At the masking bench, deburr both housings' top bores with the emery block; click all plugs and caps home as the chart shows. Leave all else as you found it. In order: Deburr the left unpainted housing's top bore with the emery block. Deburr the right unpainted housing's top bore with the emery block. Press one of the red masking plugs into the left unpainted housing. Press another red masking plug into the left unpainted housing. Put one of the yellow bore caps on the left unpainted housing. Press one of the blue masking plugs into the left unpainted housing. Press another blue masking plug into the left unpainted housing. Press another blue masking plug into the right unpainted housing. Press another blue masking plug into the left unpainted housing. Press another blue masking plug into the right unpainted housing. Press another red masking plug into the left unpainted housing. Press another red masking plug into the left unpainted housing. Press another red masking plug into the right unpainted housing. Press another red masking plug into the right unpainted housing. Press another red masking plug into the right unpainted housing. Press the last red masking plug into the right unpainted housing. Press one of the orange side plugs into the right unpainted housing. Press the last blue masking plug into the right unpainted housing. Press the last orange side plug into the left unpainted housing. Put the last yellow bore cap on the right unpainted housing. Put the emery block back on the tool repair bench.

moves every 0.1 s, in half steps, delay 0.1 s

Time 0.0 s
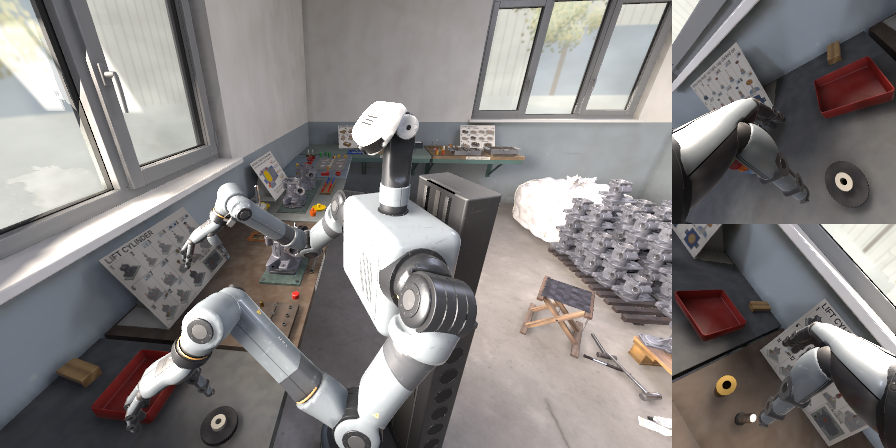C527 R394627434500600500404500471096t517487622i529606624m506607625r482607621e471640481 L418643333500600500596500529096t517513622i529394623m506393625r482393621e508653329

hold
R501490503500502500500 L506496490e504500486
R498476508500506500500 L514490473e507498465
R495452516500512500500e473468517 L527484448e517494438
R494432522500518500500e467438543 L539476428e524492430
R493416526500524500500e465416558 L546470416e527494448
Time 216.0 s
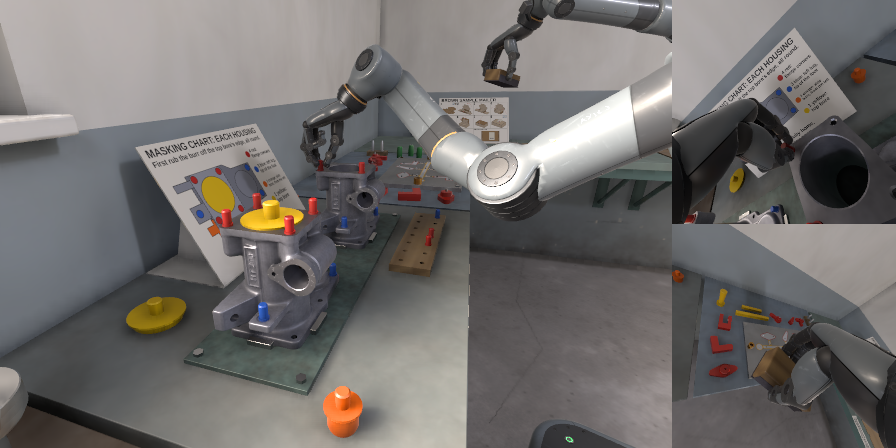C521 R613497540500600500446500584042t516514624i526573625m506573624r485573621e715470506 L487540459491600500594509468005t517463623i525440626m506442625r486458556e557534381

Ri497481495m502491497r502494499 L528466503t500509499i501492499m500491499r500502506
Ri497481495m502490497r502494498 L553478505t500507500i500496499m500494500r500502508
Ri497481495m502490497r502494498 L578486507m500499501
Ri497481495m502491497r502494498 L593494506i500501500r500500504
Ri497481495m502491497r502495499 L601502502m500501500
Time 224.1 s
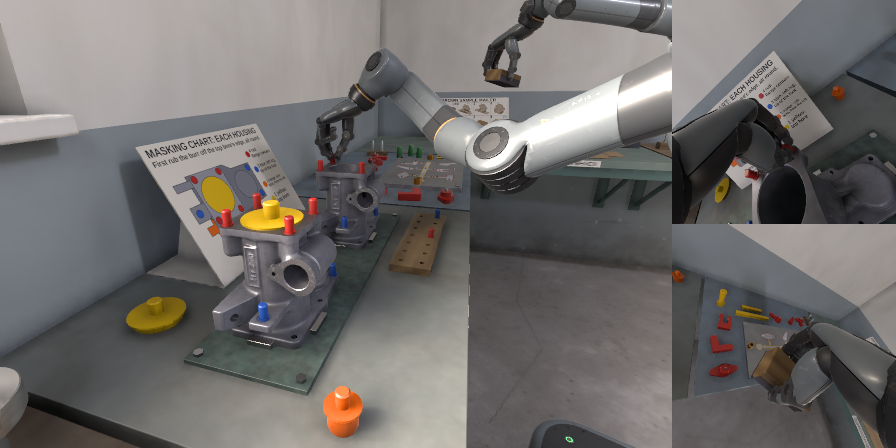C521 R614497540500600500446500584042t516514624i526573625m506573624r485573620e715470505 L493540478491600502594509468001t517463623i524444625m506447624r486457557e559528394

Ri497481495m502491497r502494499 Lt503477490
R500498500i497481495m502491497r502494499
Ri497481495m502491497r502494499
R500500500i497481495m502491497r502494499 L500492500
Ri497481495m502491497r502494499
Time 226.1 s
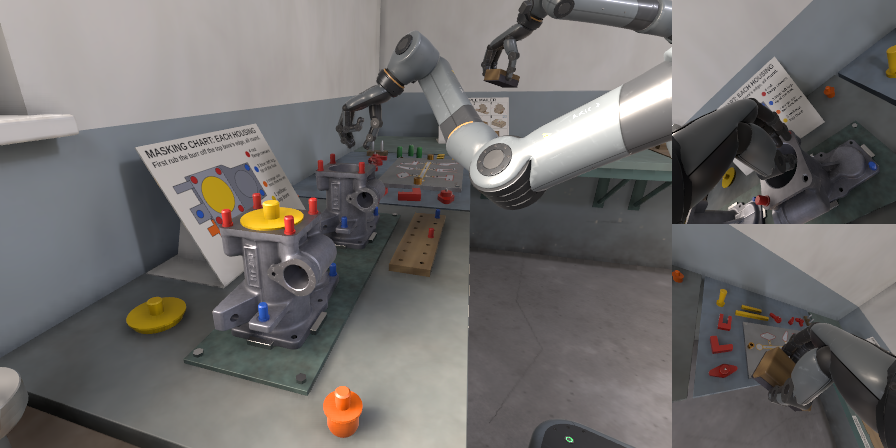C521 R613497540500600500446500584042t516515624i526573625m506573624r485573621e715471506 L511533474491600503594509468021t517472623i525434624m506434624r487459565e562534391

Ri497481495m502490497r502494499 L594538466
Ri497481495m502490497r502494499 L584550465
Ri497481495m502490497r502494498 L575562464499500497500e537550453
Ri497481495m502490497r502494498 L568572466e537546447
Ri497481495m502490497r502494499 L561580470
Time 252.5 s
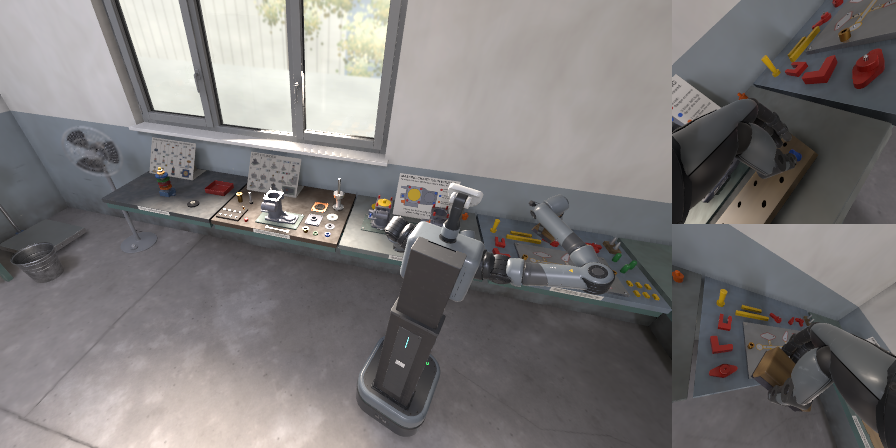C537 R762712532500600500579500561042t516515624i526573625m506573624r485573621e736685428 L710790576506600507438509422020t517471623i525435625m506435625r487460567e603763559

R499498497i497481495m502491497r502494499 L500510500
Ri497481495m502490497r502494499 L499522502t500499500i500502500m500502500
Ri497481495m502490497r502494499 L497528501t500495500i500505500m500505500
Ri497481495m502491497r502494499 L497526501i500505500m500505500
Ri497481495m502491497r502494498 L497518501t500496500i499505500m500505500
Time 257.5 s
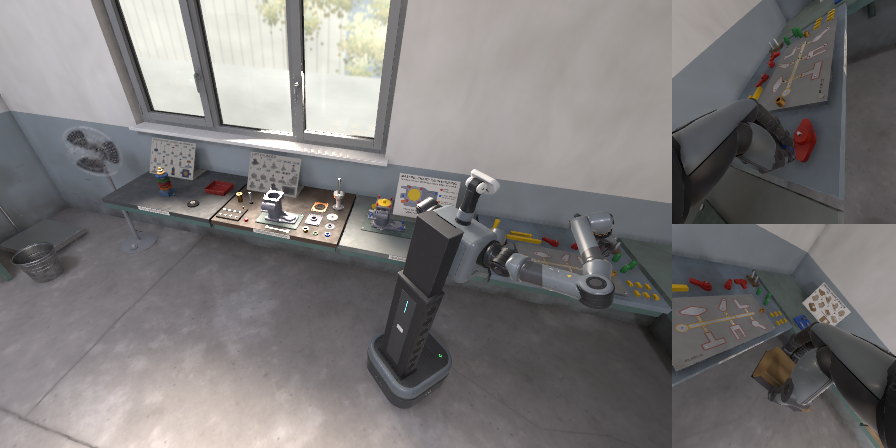C537 R796712495500600500598500518042t516514624i526573625m506573624r485573620e726685413 L752783559508600503409508459003t517464623i524445625m506444624r486458556e655766595

Ri497481495m502491497r502495499
Ri497481495m502491497r502495499
Ri497481495m502491497r502495499
Ri497481495m502491497r502495499
Ri497481495m502491497r502495499 L500500500
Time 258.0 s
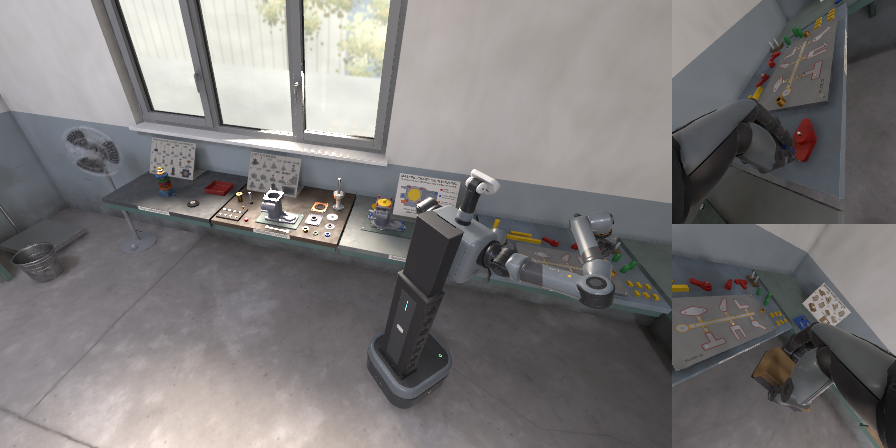C537 R796712495500600500598500518042t516515624i526573625m506573624r485573621e726685413 L752783559508600503409508459003t517464623i524445625m506444624r486458556e655766595

Ri497481495m502491497r502495499 L497498501
Ri497481495m502491497r502494499 L482494507500494500500t502487496i499507497m500506498r500499500
Ri497481495m502491497r502494499 L462492516500488500500
Ri497481495m502491497r502494499 L437486529500480500500
Rt502535491i497481495m502491497r502494499 L415480540500470500500
Ri497481495m502491497r502494498 L408478545500464500500
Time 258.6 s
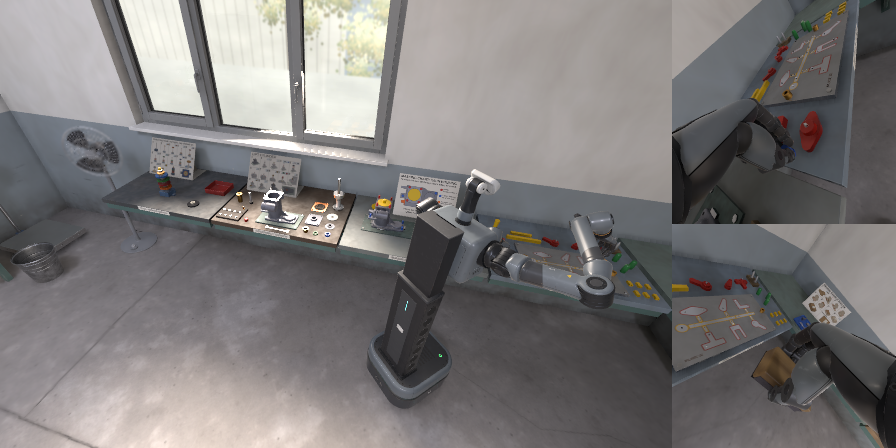C537 R796712495500600500598500518042t516515624i526573625m506573624r485573621e726685413 L742781563508600504414508449003t517464623i524445625m506444625r486457556e646769596

Ri497481495m502491497r502494498 L411480551502462501500e445510507
Rt503535491i497481495m502491497r502494498 L422486560502462501500e449506508
Ri497481495m502491497r502495499 L436492568499462502500e452504505
Ri497481495m502491498r502495499 L458502578499460502500e465502505
Ri497481495m502491498r502495499 L480510587502460501500
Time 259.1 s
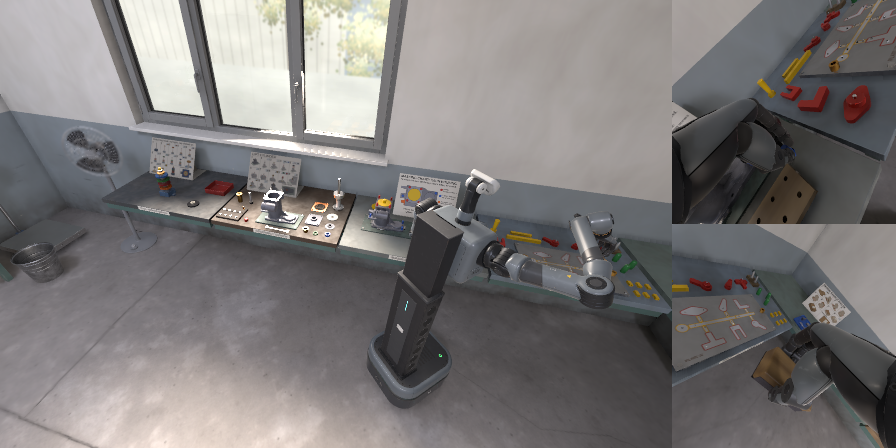C537 R796712495500600500598500518042t516515624i526573625m506573624r485573620e726685413 L721777579507600506437508423003t517464623i524445625m506445625r486457556e632771598

Ri497481495m502491497r502495499 L500516591502460501500
Ri497481495m502490497r502494499 L511518590502460501500
Ri497481495m502490497r502494499 L514520589502462501500
Ri497481495m502491497r502494499 L512518592502462501500e515494506
Ri497481495m502491497r502494499 L504514596500462500500e512492512
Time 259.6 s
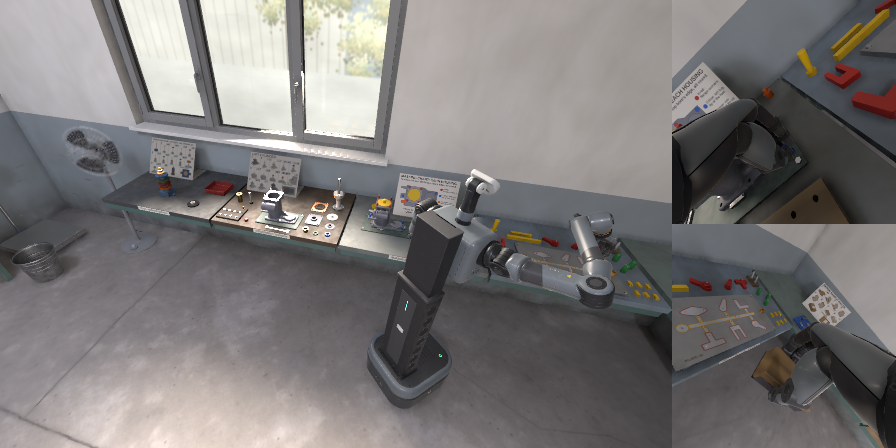C537 R796712495500600500598500518042t516515624i526573625m506573624r485573621e726685413 L722781603503600508469509405003t517464623i524445625m506444625r486457556e633771599

Ri497481495m502491497r502494499 L494510600500462500500e508492512
Ri497481495m502491497r502494498 L482508603501462498500e501492513
Ri497481495m502491497r502494498 L473504602503464499500
Ri497481495m502491497r502494498 L472506586502472501500
Ri497481495m502491497r502495499 L474508565502480501500
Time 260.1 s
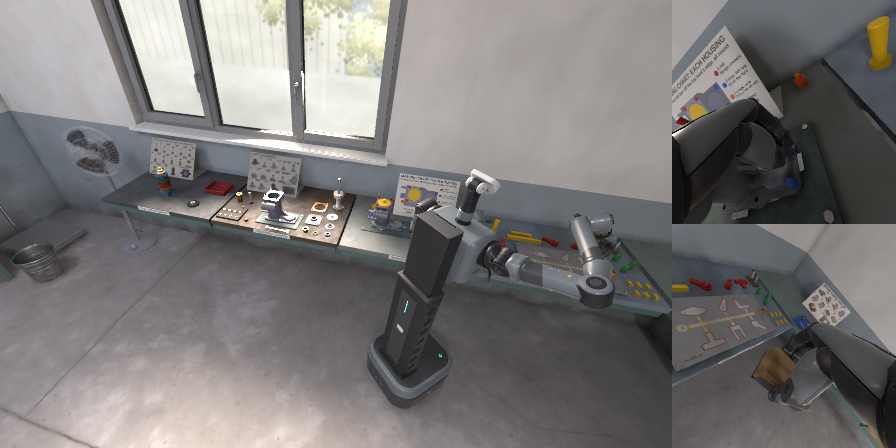C537 R796712495500600500598500518042t516515624i526573625m506573624r485573620e726685413 L718784631501600509503509400003t517464623i524445625m506444625r486457556e633769602

Ri497481495m502491497r502495499 L484522537503488499500
Ri497481495m502491498r502495499 L494532513
Rt504535491i497481495m502491497r502495499 L498524499500500500500
Ri497481495m502491497r502495499
Ri497481495m502490497r502495499 L501500498
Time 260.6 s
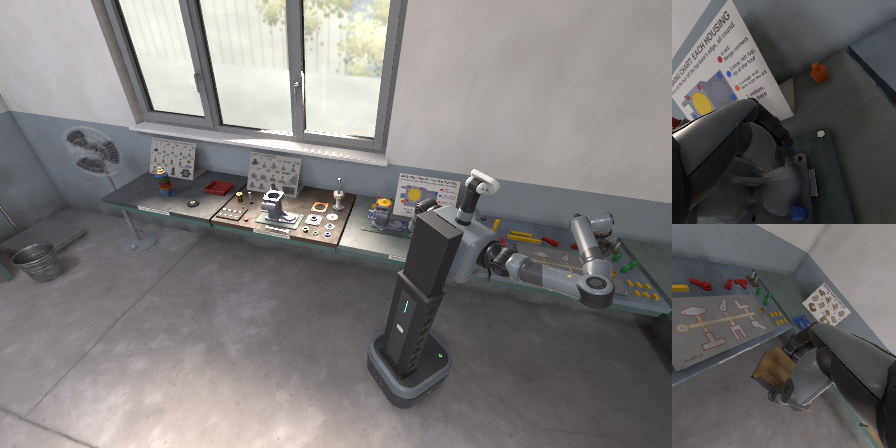C537 R796712495500600500598500518042t516515624i526573625m506573624r485573620e726685413 L715789637500600509510509401003t517464623i524445625m506444625r486457556e631769601

Ri497481495m502491497r502495499 L500500500
Ri497481495m502491497r502495499 L500500500t501485495i499508497m500507496
Ri497481495m502491497r502495499 L503502499502500505500t502477491i499512495m500511494
Ri497481495m502491498r502495499 L506504496503500512500t503475489i499513494m500512493
Ri497481495m502491498r502495499 L507508494t503475489i499514494
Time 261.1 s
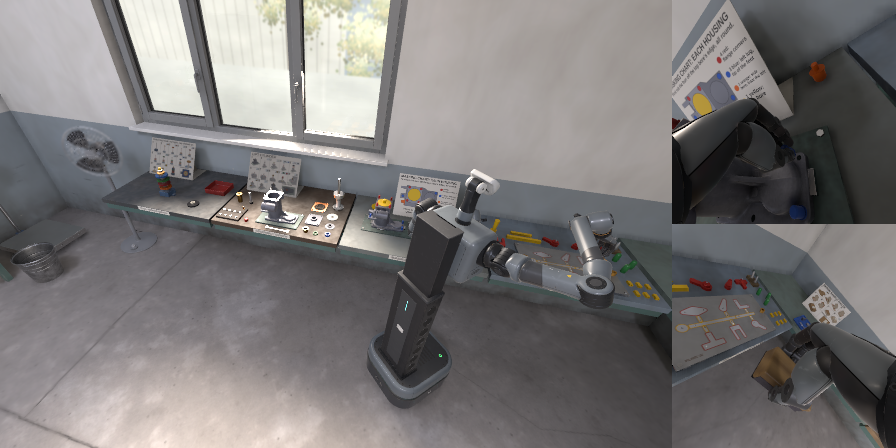C537 R796712495500600500598500518042t516515624i526573625m506573624r485573620e726685413 L716790637496599511510511401002t517463623i524446625m506445624r486457556e633769602

Ri497481495m502491497r502495499 L505512493m500512494
Ri497481495m502490497r502495499 L501512498
Ri497481495m502490497r502495499 L497510501
Ri497481495m502491497r502495499 L497510503500500500500
Ri497481495m502491497r502495499 L497510503
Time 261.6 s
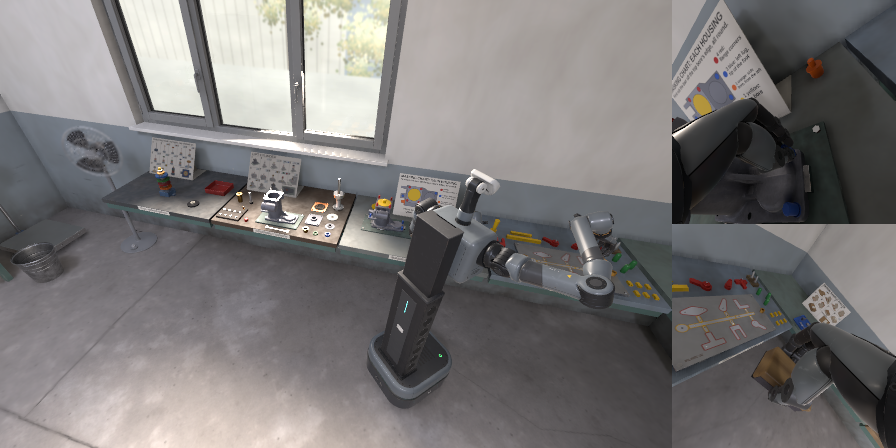C537 R796712495500600500598500518042t516515624i526573625m506573624r485573621e726685413 L716793636495599511510511401001t517463623i524445625m506445625r486457556e633769601

Ri497481495m502491497r502495499 L499512502
Ri497481495m502491497r502495499 L500516500
Ri497481495m502491497r502495499 L498512499
Ri497481495m502491497r502495499 L498506499
Ri497481495m502491497r502495499 L500506500
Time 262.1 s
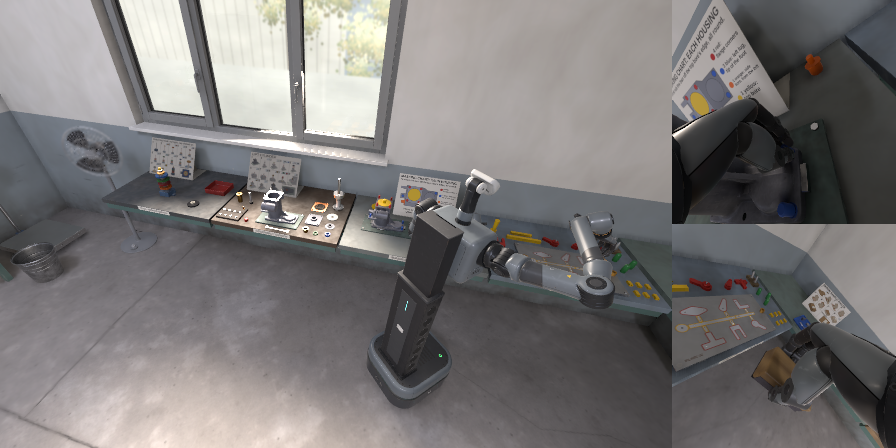C537 R796712494500600500598500518042t516515624i526573625m506573624r485573621e726685413 L716795637495599511510512401001t517463623i524445625m506445625r486457556e633770601

Ri497481495m502491497r502495499
Ri497481495m502491498r502495499
Ri497481495m502491498r502495499 L500514500e496498505
Ri497481495m502491497r502495499 L500524500
Ri497481495m502490497r502495499 L500532500
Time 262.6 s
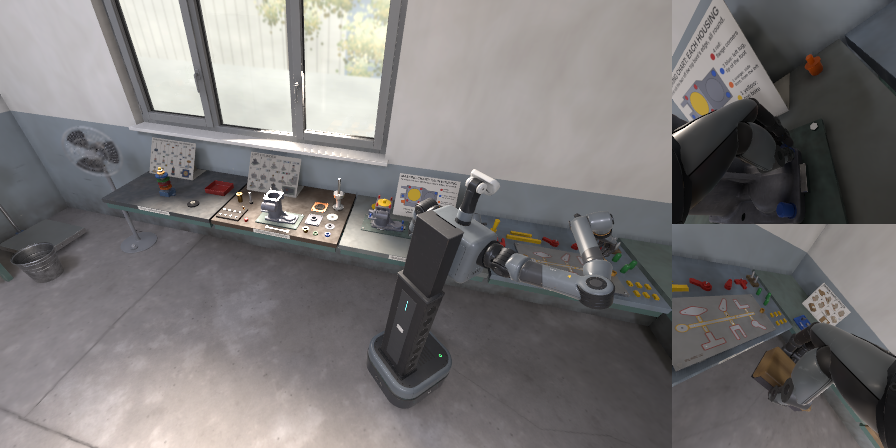C537 R796712494500600500598500518042t516515624i526573625m506573624r485573621e726685413 L716795637495599512510512401001t517463623i524445625m506445624r486457556e633769601

Ri497481495m502490497r502495499 L498538499
Ri497481495m502491497r502495499 L499536502
Ri497481495m502491497r502495499
Ri497481495m502491497r502495499 L499522502
Ri497481495m502491497r502495499 L499508502
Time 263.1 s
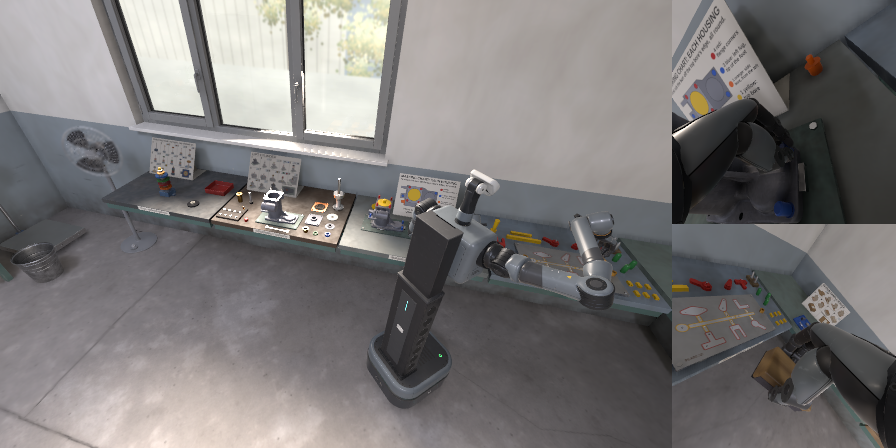C537 R795712494500600500598500518042t516515624i526573625m506573624r485573621e726685413 L716796636495599512510513401001t517462622i524445625m506444624r486457556e633769601

Ri497481495m502491497r502495499 L499498502
Ri497481495m502491497r502495499 L499492502
Ri497481495m502491497r502495499 L499490502
Ri497481495m502491497r502495499
Ri497481495m502491497r502495499
Ri497481495m502491498r502495499
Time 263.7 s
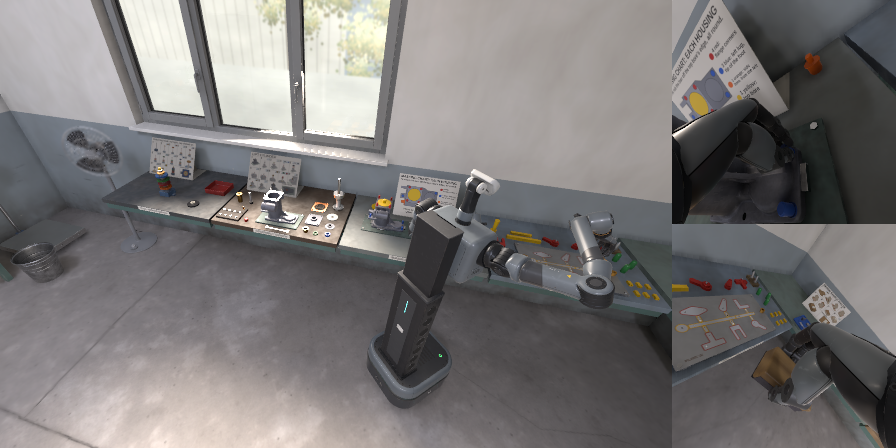C537 R796712495500600500598500518042t516515624i526573625m506573624r485573621e726686413 L716795637494599510510511401001t517463623i524446625m506444625r486457556e633769601

Ri497481495m502491498r502495499 L500492500t502480493i499511496m500511495
Ri497481495m502491497r502495499 L500496500t501492498i500504499m500504498
Ri497481495m502490497r502495499 L500500500t500500499i500499500m500499500
Ri497481495m502490497r502495499 L500502500t500501500i500499500
Ri497481495m502491497r502495499 Lt500498500i500501500m500501500
Ri497481495m502491497r502495499 L500486500t500499500i500500499m500500499
Ri497481495m502491497r502495499 L503470499t500501499i500497499m500497499
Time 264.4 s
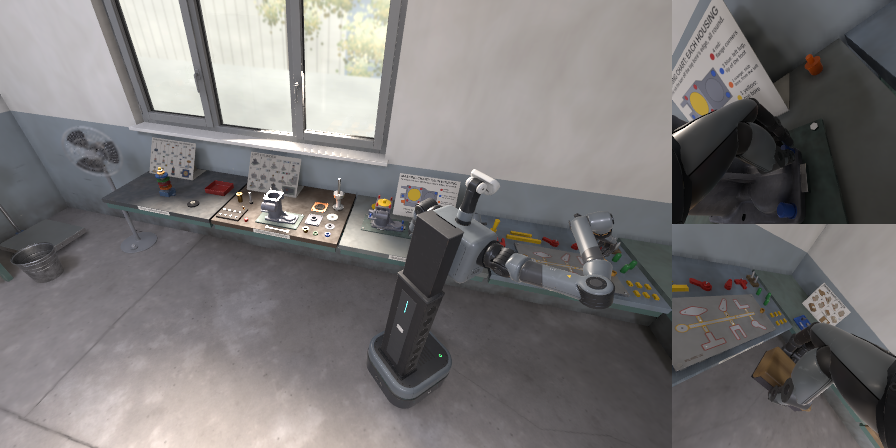C537 R796712495500600500598500518042t516515624i526573625m506573624r485573621e726685413 L716794637495599511510511401006t517465624i524444625m506442626r486457556e633769601

Ri497481495m502491497r502495499 L519464495t500508499i501488500m500490499r500501503
Ri497481495m502491497r502495499 L540472489t500513500i501485500m500487500r500501505
Ri497481495m502491497r502495499 L568482479498500499500t500509501i501490500r500501505e567486501
Ri497481495m502491497r502495499 L592486474499500497500m500496500r500501505
Ri497481495m502491497r502495499 L602486490t500501500r500501505
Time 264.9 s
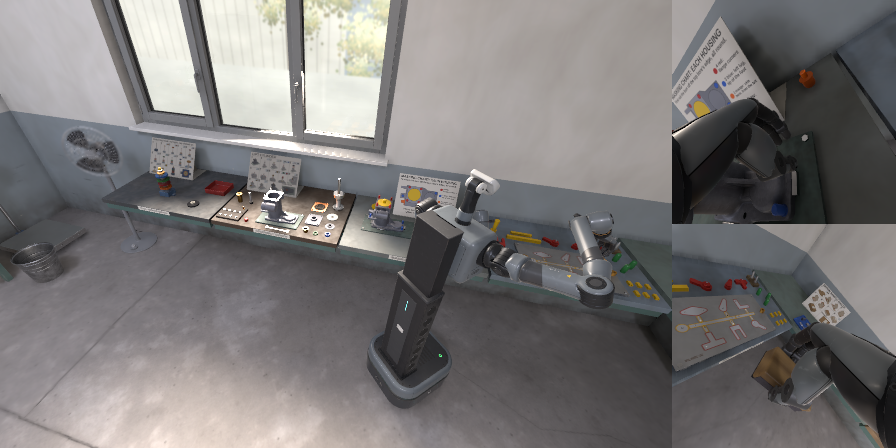C537 R796712495500600500598500518042t516515624i526573625m506573624r485573621e726686413 L727788634495599510510511401029t517476624i526430625m506430625r487458562e642767602

Ri497481495m502491497r502495499 L600482515499500497500r500501504
Ri497481495m502491498r502495499 L589476545
Ri497481495m502491498r502495499 L577474568498502495500
Ri497481495m502491497r502495499 L567474581
Ri497481495m502490497r502495499 L560472583500500496500e555436519
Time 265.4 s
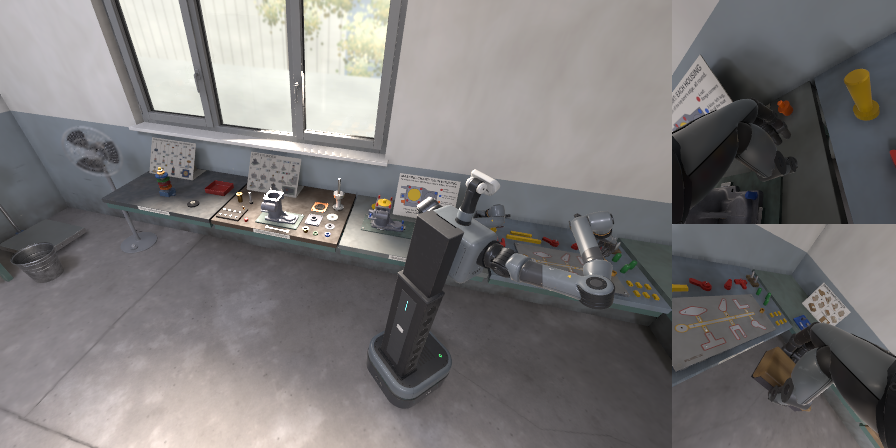C537 R796712495500600500598500518042t516515624i526573625m506573624r485573621e726686413 L753781646497600509510509401030t517476623i526430625m506430625r487459566e669753602

Rt504535491i497481495m502490497r502495499 L547476568e544442515
Ri497481495m502491497r502495499 L531484548
Ri497481495m502491497r502495499 L515492526
Ri497481495m502491497r502495499 L504496511
Ri497481495m502491497r502495499 L498500504
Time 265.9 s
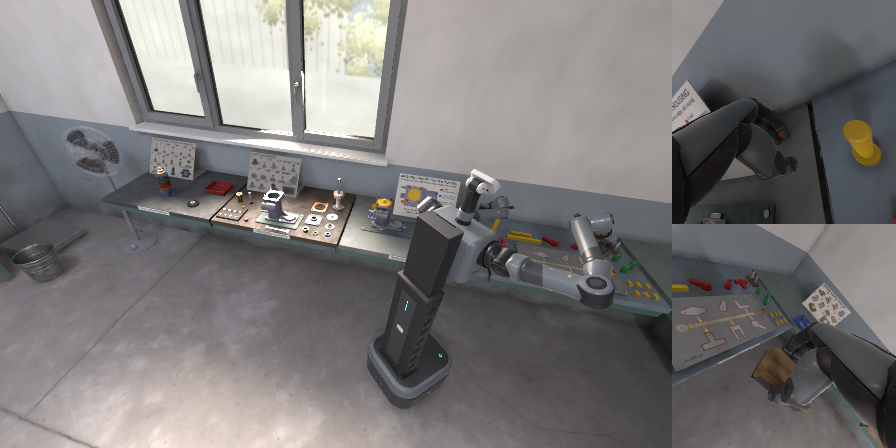C537 R796712495500600500598500518042t516515624i526573625m506573624r485573621e726685413 L761778656498600509510509401030t517476623i526430625m506430625r487459566e677743604

Ri497481495m502491497r502495499
Ri497481495m502491497r502495499
Ri497481495m502491497r502495499
Ri497481495m502491498r502495499
Ri497481495m502491498r502495499 L499502502
Ri497481495m502491497r502495499
Ri497481495m502490497r502495499
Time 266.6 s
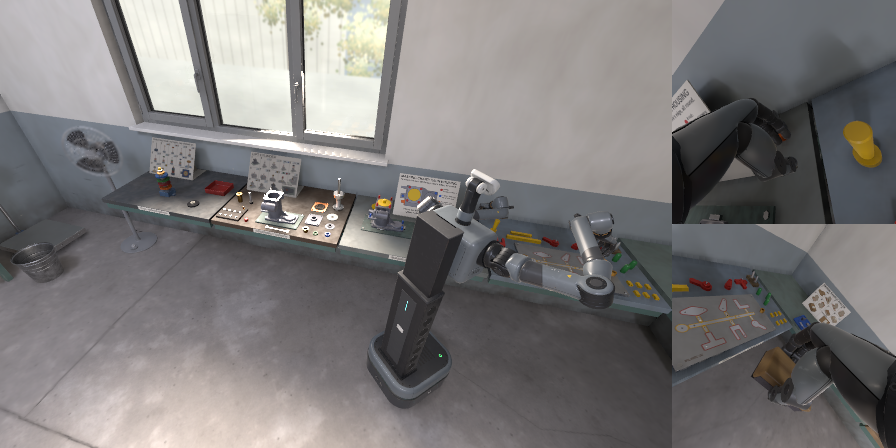C537 R796712495500600500598500518042t516515624i526573625m506573624r485573621e726685413 L761778657499600509510509401030t517476623i526430625m506430625r487459566e677743604

Ri497481495m502490497r502495499
Ri497481495m502491497r502495499
Ri497481495m502491497r502495499 Le493494510
Ri497481495m502491497r502495499 Le489484526
Ri497481495m502491497r502495499 L499498502e488474534
Ri497481495m502491497r502495499 Le486466538
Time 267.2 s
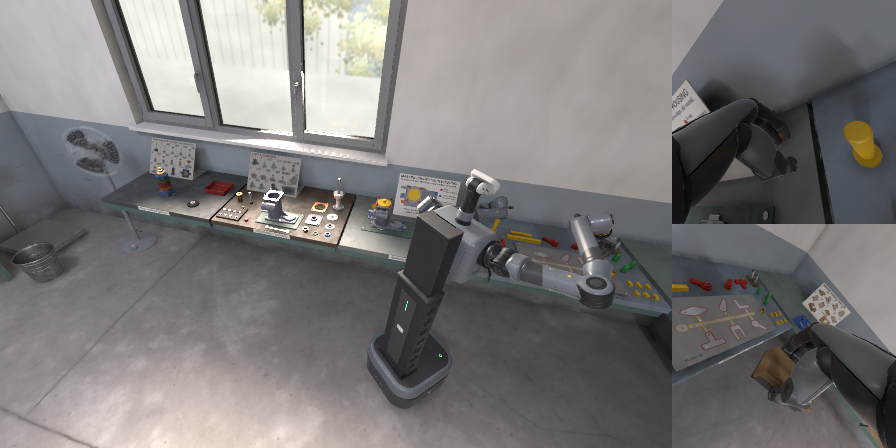C537 R796712495500600500598500518042t516515624i526573625m506573624r485573621e726685413 L761778657499600509510509401030t517476623i526430625m506430625r487459566e675740608

Ri497481495m502491497r502495499 L498498499498500499500e486464538
Ri497481495m502491497r502495499 Le489458536
Ri497481495m502491497r502495499 L500500500e491454531
Ri497481495m502491497r502495499 Le495452526
Ri497481495m502491497r502495499 Le499448523
